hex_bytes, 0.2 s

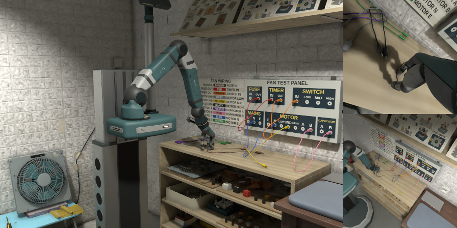R 198 439 1744, -17 99 -4, 85 16 49, 13, tips 15 27 124, 15 66 125, 7 44 74. Base. Camera 457, 0 14 99, 100 1 0

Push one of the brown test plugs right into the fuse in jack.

84876881F7FE7EC7D4DD2800800800800800800800800800800800800
